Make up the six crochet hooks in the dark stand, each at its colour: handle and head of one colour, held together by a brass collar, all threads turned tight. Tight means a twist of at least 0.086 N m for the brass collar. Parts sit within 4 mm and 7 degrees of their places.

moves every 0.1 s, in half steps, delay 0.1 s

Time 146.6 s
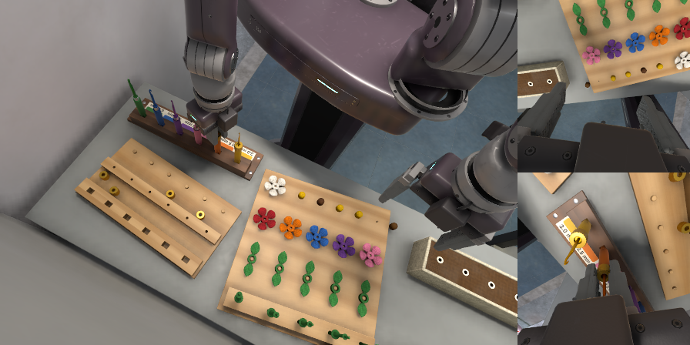C565 R493639333500600500428500431017e497514348 L573607282501600501429500570094e575484304

hold
hold
hold
R501500502500546500500
R501500502500592500500
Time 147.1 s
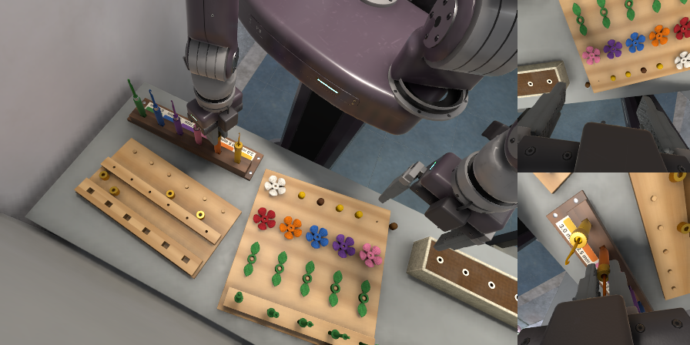C565 R493639333500600500420500440017e497515348 L573607282501600501429500570094e575484304

R499500503500614500500
R499500503500616500500
R499500503500616500500
R499500503501614502500
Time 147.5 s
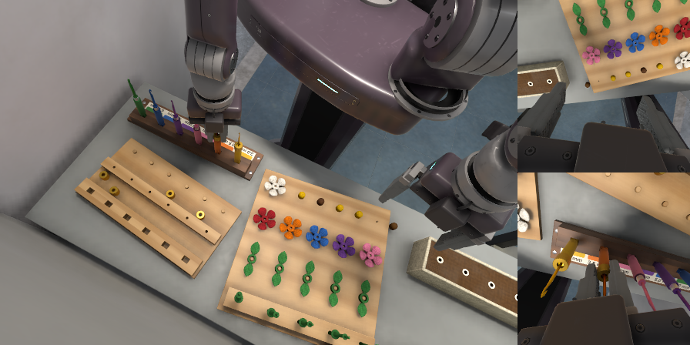C565 R493639333500600500402500518017e497514348 L573607282501600501429500570094e575484304

R499500503501614502500
R501500502501614502500e502498499
R499500503501616502500
R499500503500616500500
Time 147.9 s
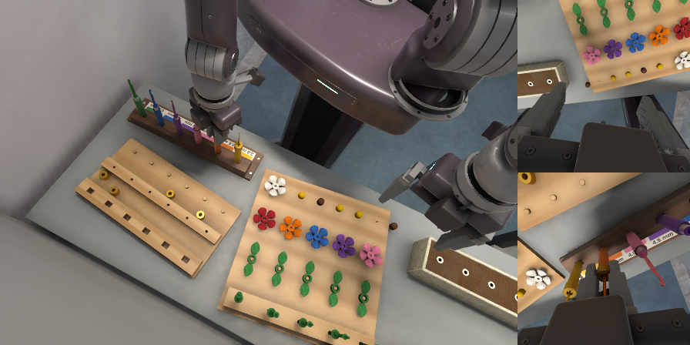C565 R493639333500600500447500585017e497514347 L573607282501600501429500570094e575484305

R499500503500616500500e499498498
R499500503501614502500
R501500502501614502500e502500499 Le499500498
R501500502501616502500
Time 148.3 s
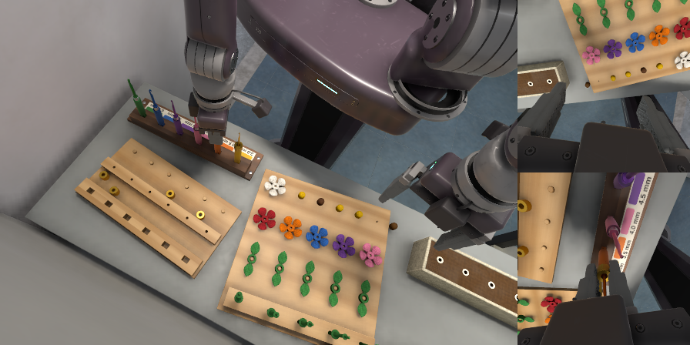C565 R493639333500600500527500596017e496514347 L573607282501600501429500570094e575484305

R499500503500616500500
R499500503500612500500e498498496
R499500503500590500500
R499500503501562502500e501498497
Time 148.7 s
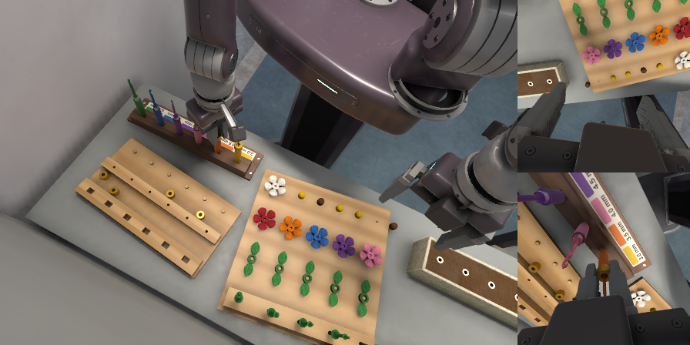C565 R493639333500600500585500552017e496514346 L573607282501600501429500570094e575484305

R501500502500534500500
hold
hold
hold
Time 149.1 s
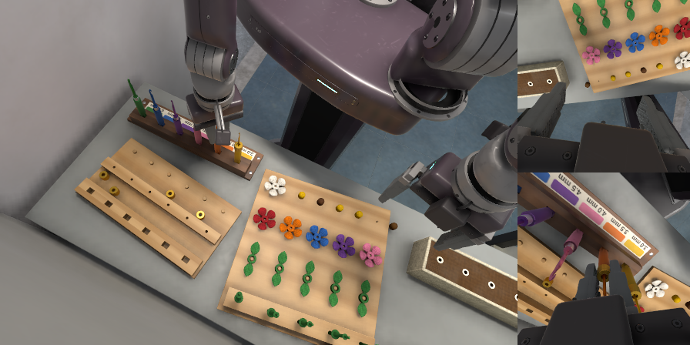C565 R493639333500600500592500539017e496514346 L573607282501600501429500570094e575484305

R501500502500548500500e500500500
R501500502501586502500e500500500
R499500503501568502500
R498498501500526500500
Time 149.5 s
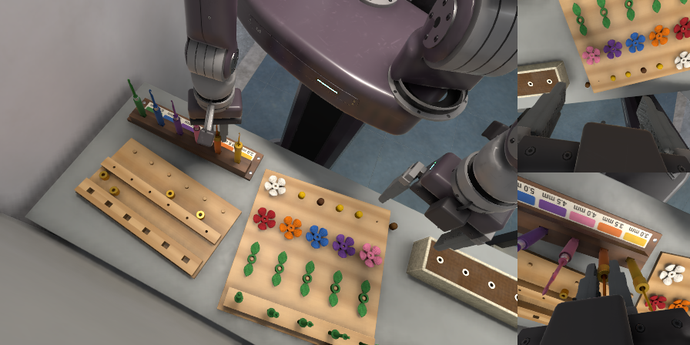C565 R493640333500600500600500500016e496514346 L573607282501600501429500570094e575484305

R498498501500506500500
hold
hold
hold
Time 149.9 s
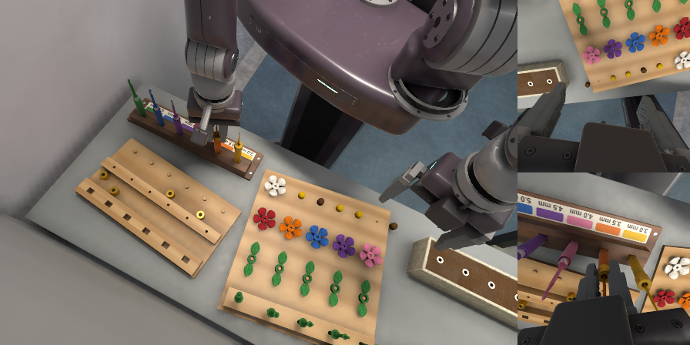C565 R493640333500600500600500497016e496514346 L573607282501600501429500570094e575484305

R498500501500500500512
R499498503500496500500
R499480503500468500500
R499454503500438500500
